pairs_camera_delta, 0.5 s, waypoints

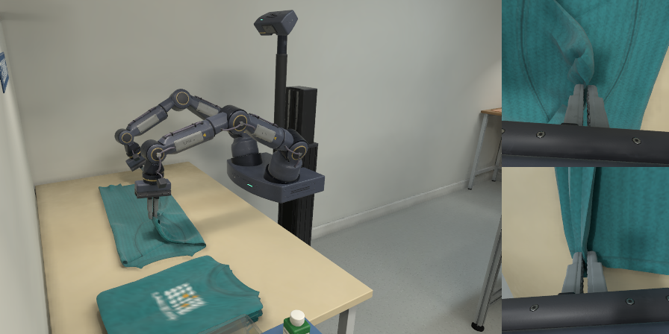R -473 43 1679, 38 79 48, -80 54 -26, 5. L -335 163 1216, -9 96 28, -88 5 -46, 4. Base. Camera 625, 1 -95 -32

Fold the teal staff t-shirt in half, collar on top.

R: position x=-5 y=+11 z=+1 rotation rx=+1.7 ry=+1.1 rz=-3.2 grip=+2 | L: position x=-18 y=+43 z=+5 rotation rx=-0.3 ry=-0.3 rz=+0.9 grip=+2 | base forward=+0 left=+0 turn_left=+0.0
